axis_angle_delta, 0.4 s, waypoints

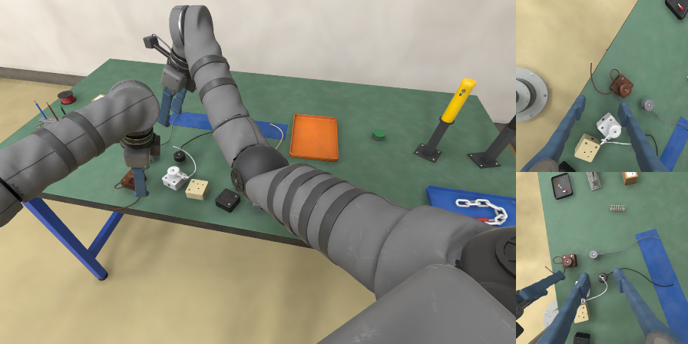R 757 -150 170, 31 30 -90, 67 -74 -2, 48. L 652 -23 83, 27 16 -95, 92 -32 21, 67. Camera 90 -40 607, 60 -34 -72, -50 -87 0

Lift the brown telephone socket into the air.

right position: 0.0 0.1 -0.1; rotation: 0.41 0.81 0.42 0.3
left position: 2.9 0.1 -1.0; rotation: 0.74 -0.13 -0.66 19.2
